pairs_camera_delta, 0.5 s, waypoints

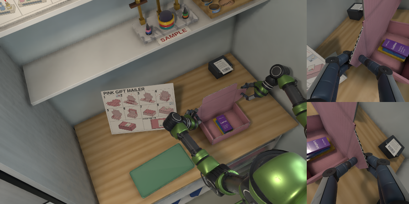R 509 -55 1453, -52 12 85, 10 -98 20, 0, tips 0 -9 144, 12 6 146, -12 9 146. L 229 72 1418, 35 -28 89, 83 54 -15, 0, tips 0 10 145, 12 -6 146, -12 -8 147. Base. Camera 1411, -14 -54 -83

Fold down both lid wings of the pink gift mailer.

R: position x=-4 y=+36 z=-20 rotation rx=-8.5 ry=+2.1 rz=+29.8 thumb thumb_x=+0 thumb_y=+9 thumb_z=-4 index index_x=+0 index_y=-8 index_z=-4 middle middle_x=+0 middle_y=-9 middle_z=-5 | L: position x=+36 y=+19 z=-15 rotation rx=-5.6 ry=-3.1 rz=-29.8 thumb thumb_x=+0 thumb_y=-11 thumb_z=-5 index index_x=+0 index_y=+7 index_z=-3 middle middle_x=+0 middle_y=+12 middle_z=-6 | base forward=+0 left=+0 turn_left=+0.0
